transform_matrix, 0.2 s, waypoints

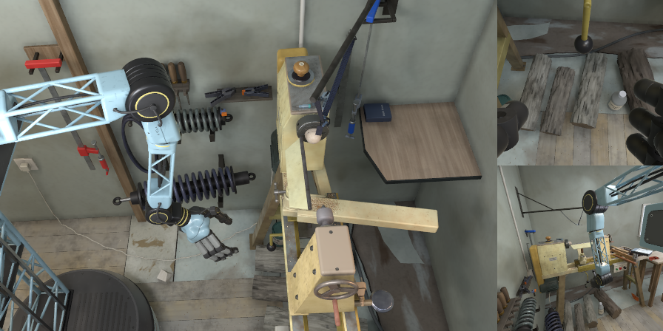R 663 121 791, 68 -1 -73, -1 -100 0, 97, tips 0 -62 176, 30 58 178, 0 58 179, -30 60 178. Camera 786 -691 2276, -2 60 -80, 100 -3 -5
matrix: 0.732 -0.009 0.681 0.663 -0.004 -1.000 -0.008 0.121 0.681 0.003 -0.732 0.791; gripper: 0.097; thumb: 0.000 -0.062 0.176; index: 0.030 0.058 0.178; middle: 0.000 0.058 0.179; ring: -0.030 0.060 0.178

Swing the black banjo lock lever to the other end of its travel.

matrix: 0.736 0.000 0.677 0.655 0.002 -1.000 -0.003 0.123 0.677 0.004 -0.736 0.794; gripper: 0.100; thumb: 0.000 -0.063 0.176; index: 0.030 0.060 0.178; middle: 0.000 0.061 0.179
